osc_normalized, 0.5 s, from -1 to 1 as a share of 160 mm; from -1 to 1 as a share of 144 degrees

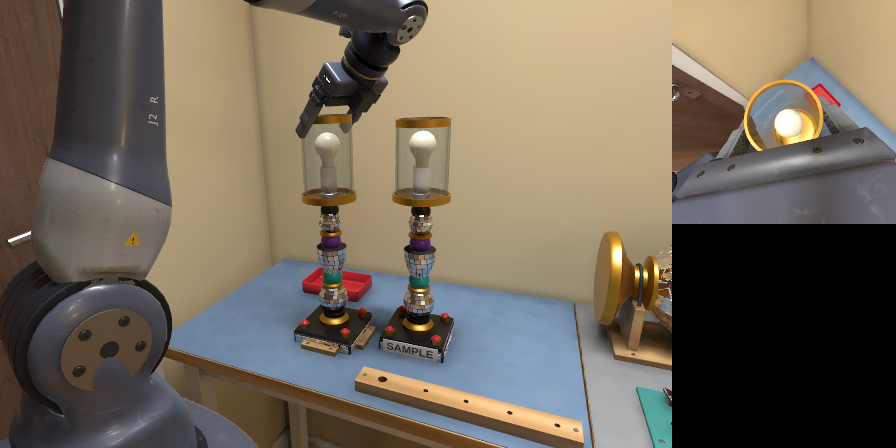R 530 16 407, 25 66 -71, 94 -34 1, 90. Base. Camera -122 -348 458, 84 45 -29, 46 -89 -4

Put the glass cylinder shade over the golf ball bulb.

[-0.001, 0.009, -0.028, 0.000, 0.000, 0.000, -0.55, 0.000, 0.000, 0.000]
